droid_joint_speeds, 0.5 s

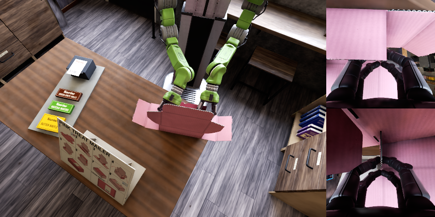R joints -27 -19 39 76 -29 -65 -15, 595 -103 73, 83 -25 -49, 29 96 0, 0, tips 18 -5 145, 18 7 145, -18 6 145, -18 -3 145. L joints -19 -39 54 82 -4 -59 -48, 538 109 66, 77 1 -64, -2 100 -1, 1, tips 18 9 147, 18 -8 146, -18 -8 146, -18 9 146. Torso joints 697. Base. Camera 944 -49 880, -45 -7 -89, -22 98 3

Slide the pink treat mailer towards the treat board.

[0.00, 0.00, 0.00, 0.00, 0.00, 0.00, 0.00, 1.00, 0.000, 0.000, 0.000, 0.000, 0.000, 0.000, 0.000, 0.000, 0.000, 0.000, 0.000, 0.000, 0.00, 0.00, 0.00, 0.00, 0.00, 0.00, 0.00, 0.77, 0.000, 0.025, 0.000, 0.000, -0.028, 0.001, 0.000, -0.026, 0.002, 0.000, 0.026, 0.002, 0.000, 0.000, 0.000, 0.000]
